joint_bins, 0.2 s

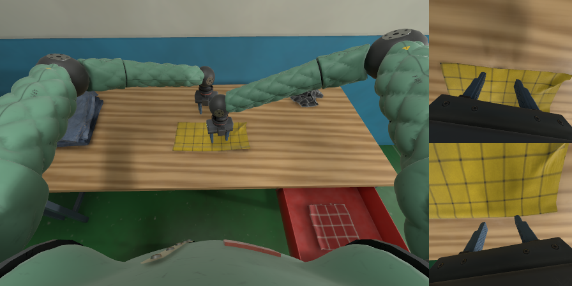R joints 87 26 -119 107 79 -62 73, 655 -24 883, -3 0 -100, 18 -98 0, 60. L joints 79 23 -105 80 87 -70 50, 835 36 881, -8 -2 -100, -14 -99 3, 62. Torso joints 836. Base. Head 0 54. Camera 141 0 1584, 57 0 -82, 0 -100 0

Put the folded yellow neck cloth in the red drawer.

125 123 130 127 120 127 155 138 128 125 126 131 120 128 156 144 128 128 128 128 128 128
